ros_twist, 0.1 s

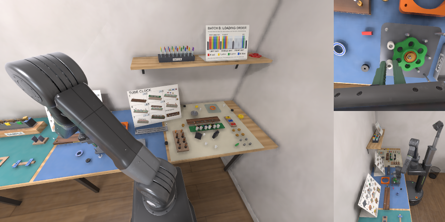R 366 365 92, 1 0 -100, 16 -99 0, 14. Base. Head -9 41. Camera -86 -10 723, 74 -11 -66, -15 -99 0

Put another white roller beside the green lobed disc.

twist: {linear: {x: 0.000, y: 0.000, z: -0.014}, angular: {x: 0.00, y: 0.00, z: 0.00}}
gripper: {position: 0.000}
cmd_vel: {linear: {x: 0.000, y: 0.000}, angular: {z: 0.00}}
head: {pan: 0.00, tilt: 0.00}
